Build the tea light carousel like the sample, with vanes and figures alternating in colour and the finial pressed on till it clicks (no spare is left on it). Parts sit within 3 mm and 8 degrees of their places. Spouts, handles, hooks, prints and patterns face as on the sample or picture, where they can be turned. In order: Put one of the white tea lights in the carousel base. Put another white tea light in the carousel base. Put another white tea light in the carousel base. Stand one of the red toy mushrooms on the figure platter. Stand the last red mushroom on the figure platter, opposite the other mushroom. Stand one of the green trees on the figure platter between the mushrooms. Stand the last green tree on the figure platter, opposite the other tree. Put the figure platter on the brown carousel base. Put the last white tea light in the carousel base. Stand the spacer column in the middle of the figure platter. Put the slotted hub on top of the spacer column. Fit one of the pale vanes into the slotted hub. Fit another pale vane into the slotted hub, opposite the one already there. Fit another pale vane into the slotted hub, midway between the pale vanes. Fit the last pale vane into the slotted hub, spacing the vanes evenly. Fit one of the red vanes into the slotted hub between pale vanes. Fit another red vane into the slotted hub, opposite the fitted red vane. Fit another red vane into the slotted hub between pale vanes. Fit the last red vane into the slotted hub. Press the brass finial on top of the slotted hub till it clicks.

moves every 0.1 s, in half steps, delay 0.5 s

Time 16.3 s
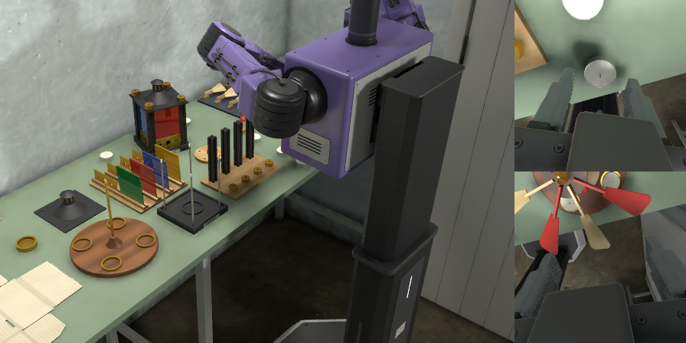C533 R577680698500600500567500575094e564576631 L536735637500600500593500537055e480635593

L500524500e495534497
L500512500e495520497
L500506498500498500480
hold
hold
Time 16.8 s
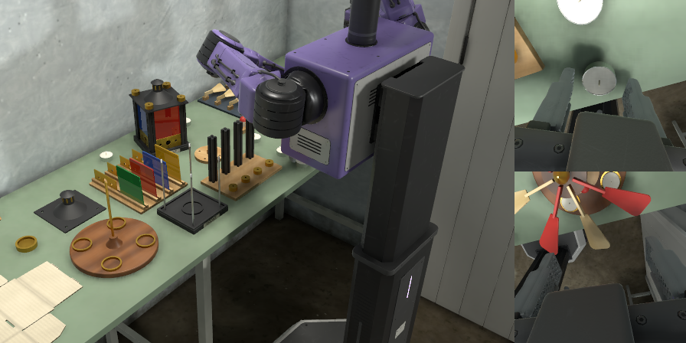C533 R577680698500600500567500575094e564576630 L536740637500600500593500537055e480641593

L500500500
hold
hold
hold
hold
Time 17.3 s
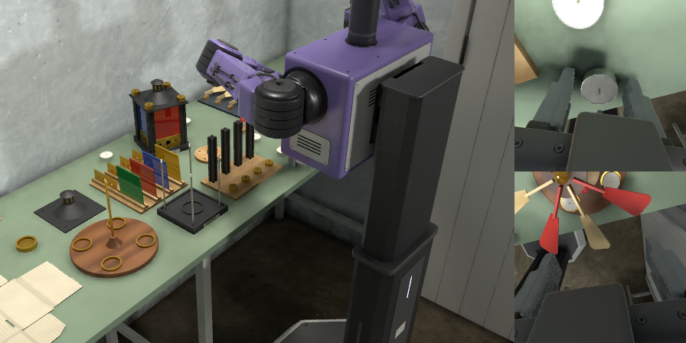C533 R577680698500600500567500575094e565576630 L536743637500600500592500538055e479645593

L500496500
L500486500
L497470497
L485444488
L467418477e455442474
L437404457e426428450
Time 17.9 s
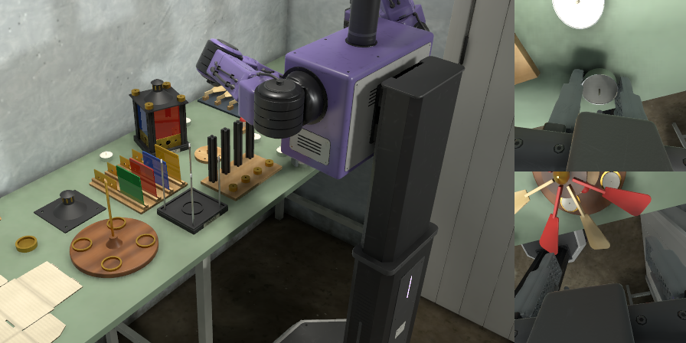C533 R577680698500600500567500575094e565576630 L536743637500600500592500538037e479645593

L411404438e407422427
L390414422e398426406
L378426413e397434387
L373436407e401446371
L369446406e409456357
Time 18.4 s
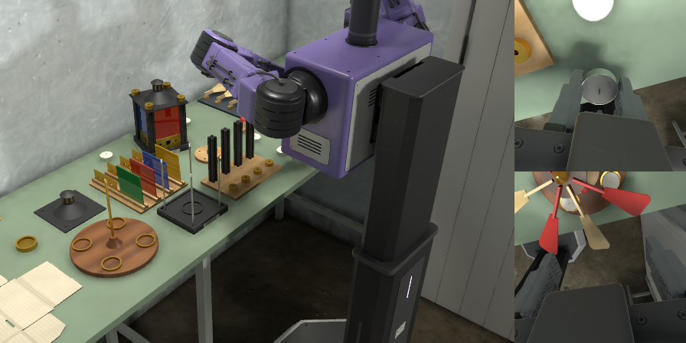C533 R577680698500600500567500575094e565576631 L532731634500600500592500538037e473636589

L368450404e422464346
L366454404e432476332
L366454404e447484321
L366456404e463496315
L368456404e480508311
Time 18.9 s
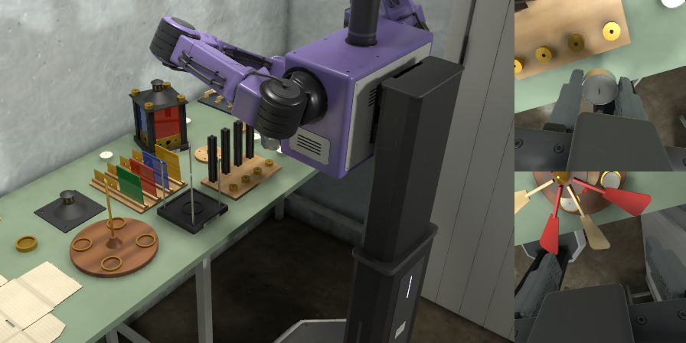C533 R577680698500600500567500575094e565576631 L511717619500600501592499538037e457625572

L368454402e499520312
L368454402e514534316
L368454404
L366456404
L366456404
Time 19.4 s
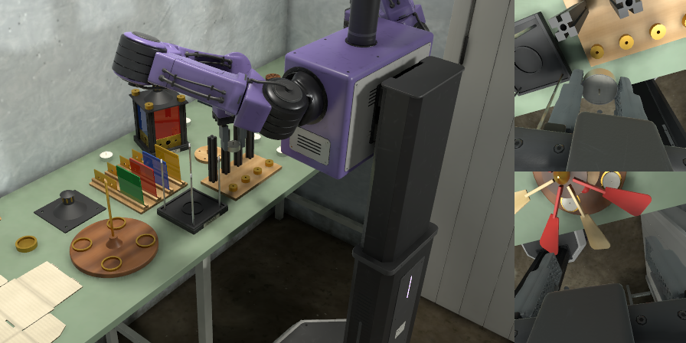C533 R577680698500600500567500575094e565576631 L484708599500600501592499538037e444620537

L366456404
L366456404
L366456404
L364456403
L364456403498502501500
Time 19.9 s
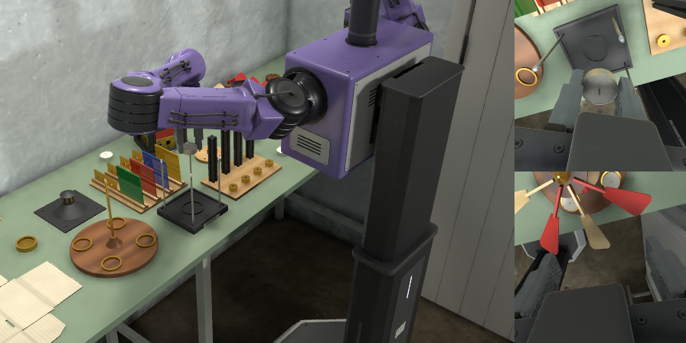C533 R577680697500600500567500575094e565576631 L458698580500600501592499538037e447626500

L364456403
L366458404
L368464404
L382484414
L401510427
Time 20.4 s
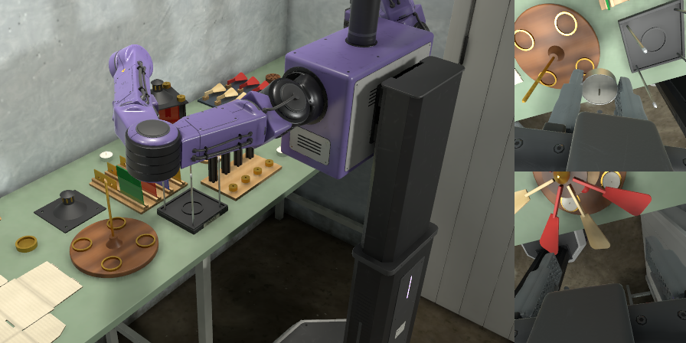C533 R577680697500600500567500575094e565576631 L429688558500600501593499538037e458640480

L430548449
L457584466
L478622482
L490648491
L497664495
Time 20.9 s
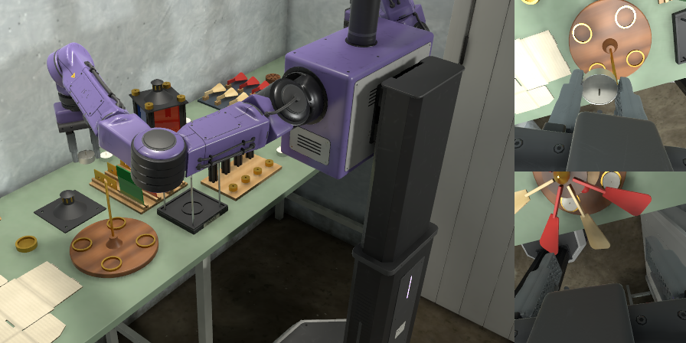C533 R577680697500600500567500575094e565576630 L406682542500600501593499537037e460641478

L499668498
L499658498
L499640498
L499606496
L501574496
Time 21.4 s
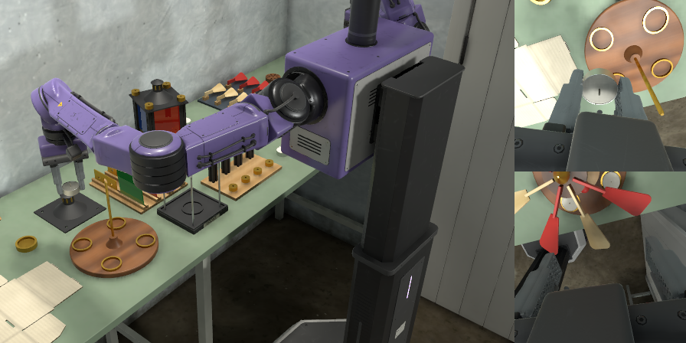C533 R577680698500600500567500575094e565576630 L399702536500600500593500537037e460642479

L500542498
hold
hold
hold
hold
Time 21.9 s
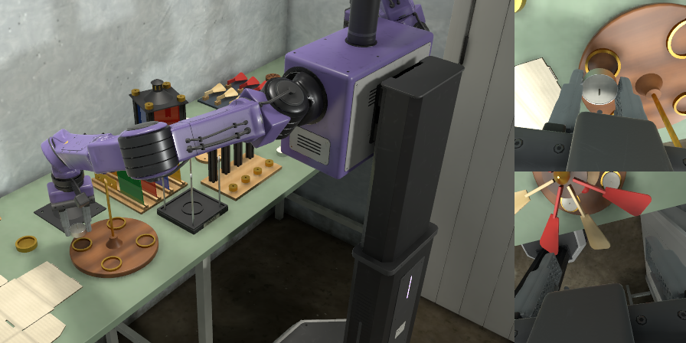C533 R577680698500600500567500575094e565576630 L398730536500600500593500537037e455640484

L500502500e499504498
L501504502e498506500
L503508505
L505510505
L503512505
L503512505
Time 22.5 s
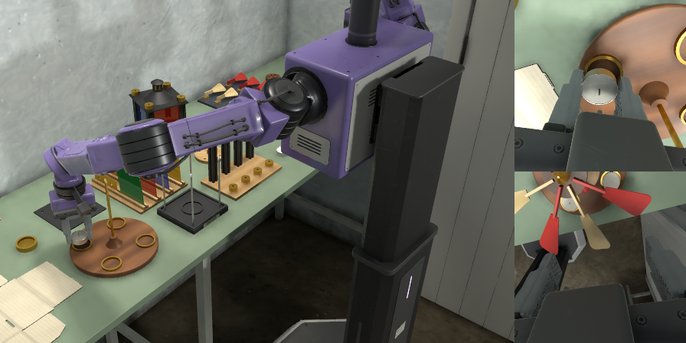C533 R577680698500600500567500575094e565576630 L399734536500600500593500537037e454640486

L501512504
L501512502
L500514500
L500514500
L500514500
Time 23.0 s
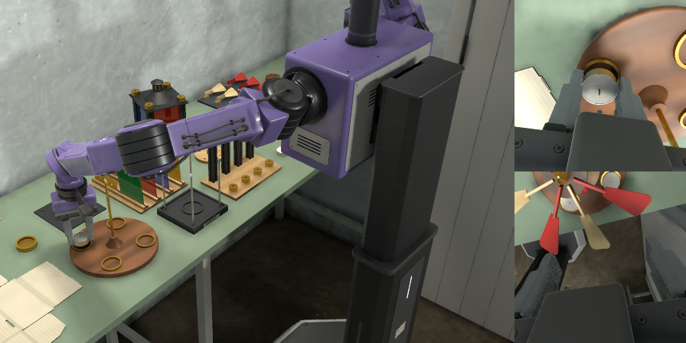C533 R577680698500600500567500575094e565576630 L399736537500600500593500537037e453640487

L500512500
L500510498
hold
L500500500
hold
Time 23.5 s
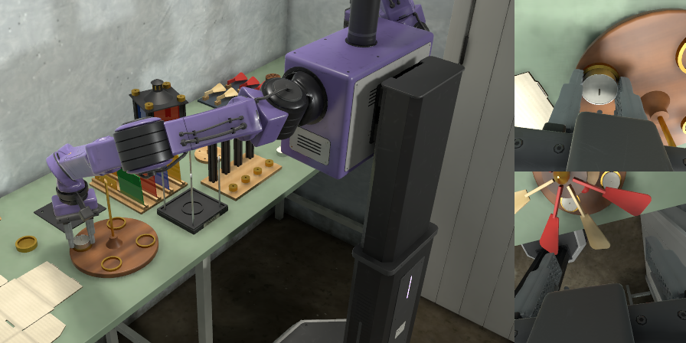C533 R577680698500600500567500575094e565576630 L399739537500600500593500537037e452640488

hold
hold
hold
hold
L500500498500500500509
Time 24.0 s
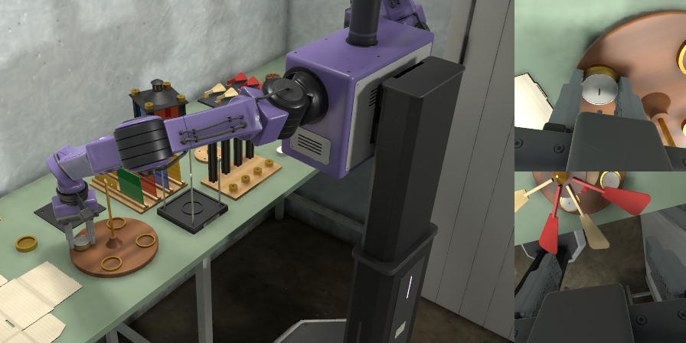C533 R577680698500600500567500575094e564576630 L399739537500600500593500537037e452640489

hold
hold
hold
L500494500
L500482500
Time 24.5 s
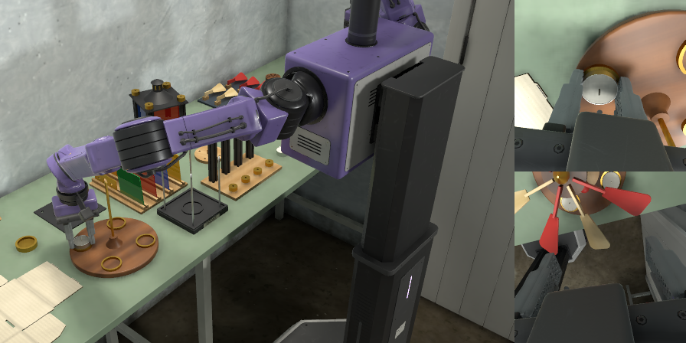C533 R577680698500600500567500575094e565576630 L399739537500600500593500537046e452640489

L500456502
L500422502
L502388500
L502360500
L507354506
L513366520
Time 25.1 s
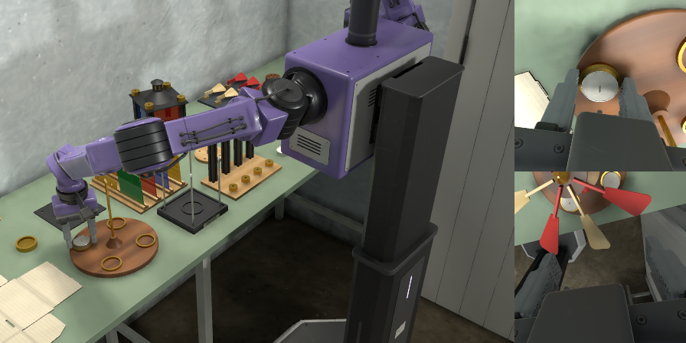C533 R577680698500600500567500575094e564576630 L399736537500600500593500537046e453640487

L532390545
L554418578
L575442608498502500509
L589464626499504498500
L597478636500504498500
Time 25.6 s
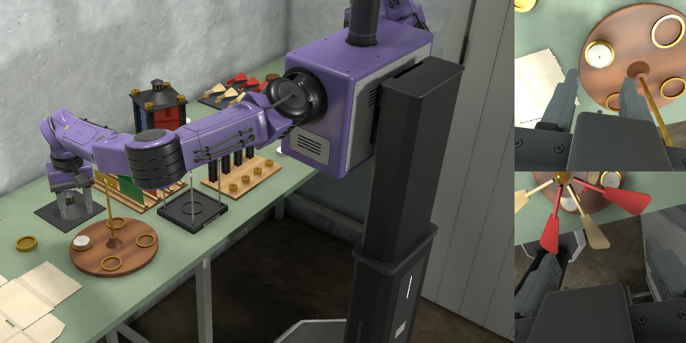C533 R577680697500600500567500575094e564576630 L400714537499600500593500537046e458642480

L600488639500504498500e457442580
L602490642500504498500
L604490640
L609490639502504499500
L612490634502504499500
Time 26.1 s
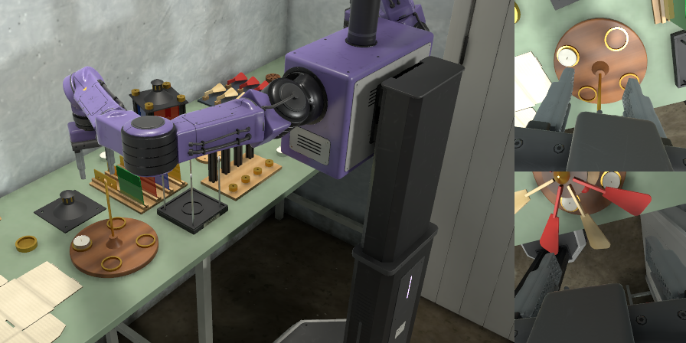C533 R577680697500600500567500575094e564576630 L411699556499600500593501536055e456637483

L617488631502506499500e485448624
L620488626e492456626
L628488622502504499500e502460630
L631490616502504499500e512462631
L637488612e524464632
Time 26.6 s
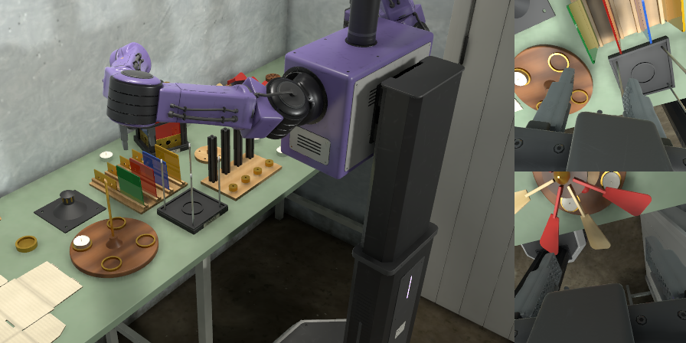C533 R577680698500600500567500575094e564576630 L434697587500600499594500534055e446621507

L640490606502504499500e533470630
L645488601502504499500e543474629
L647488596e552478627
L650492590502504499500e561484625
L653498587502504499500e570490621
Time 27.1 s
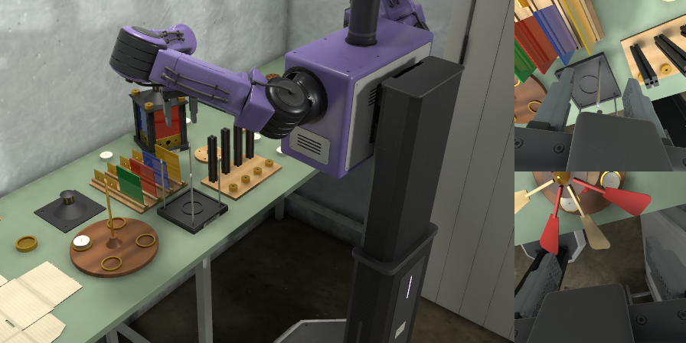C533 R577680698500600500567500575094e564576630 L455694610500600499595500531055e445614528

L654512585e578502621
L650530582500504498500e583518618
L642556576500504498500e584536615
L627586568e582556608
L607614558502504499500e576572596
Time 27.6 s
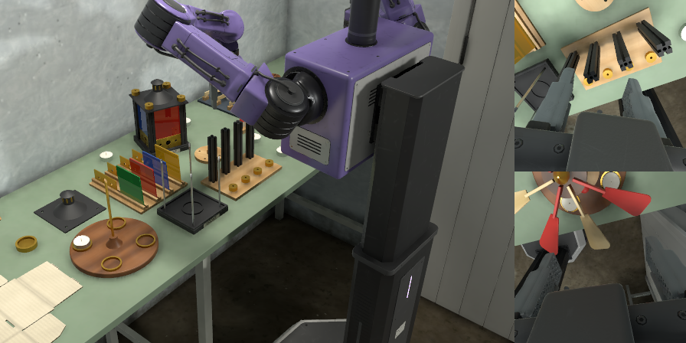C533 R577680698500600500567500575094e564576630 L487692631500600500596500529055e456608559

L583638546e566586581
L559648534e555594566
L538646520e539594547
L522626512e525586531
L509596506e510574517
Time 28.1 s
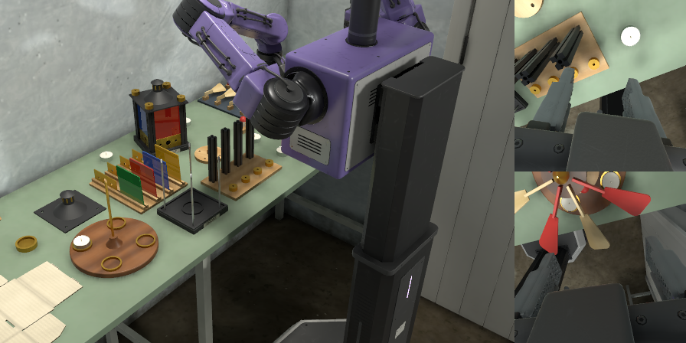C533 R577680698500600500567500575094e564576630 L514704647500600499596500526055e473615583

L503562503e497558505
hold
L500514500
hold
hold
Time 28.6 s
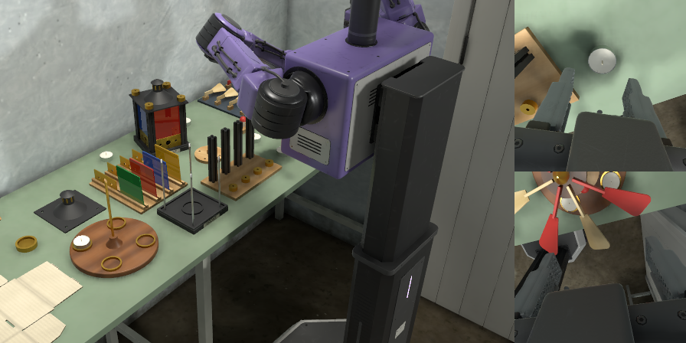C533 R577680698500600500567500575094e564576630 L522729651500600499597500526055e480630592

hold
L500510502
L500520502
L500532502e501532502
L500538500e498544500
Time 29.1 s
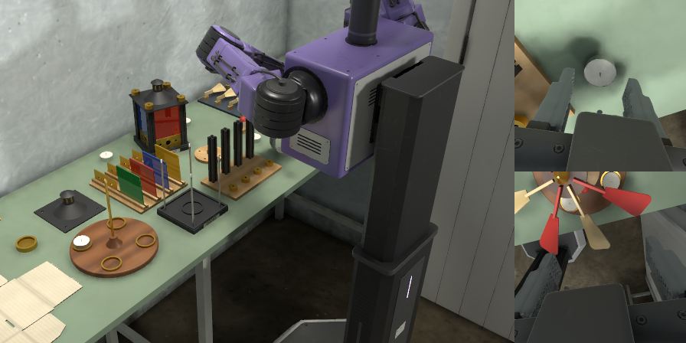C533 R577680698500600500567500575094e564576631 L522735651500600500597500526055e480637593

L500534500e495540497
L500524500e500528500
Le500516500
L500504500500500500480
hold
hold
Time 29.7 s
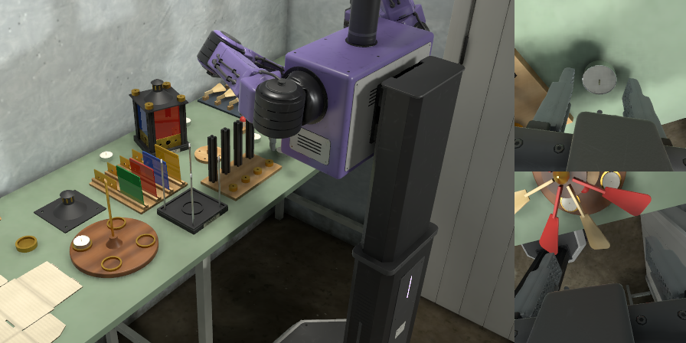C533 R577680698500600500567500575094e565576630 L522740652500600500597500525055e480641593

hold
hold
L500488500
L500470498
L499436496
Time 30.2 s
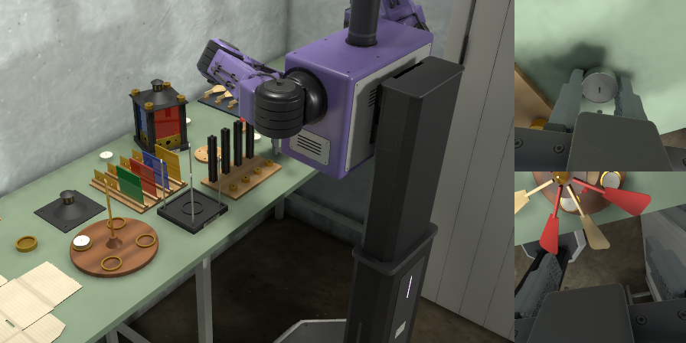C533 R577680698500600500567500575094e565576630 L522743652501600500597500525037e480645593

L494404492e475436485
L484372481e463414474
L474356466e451402458
L458350448e439394439
L446358430500498502500e433398423
L431372414e426408402
L420388401e424420387
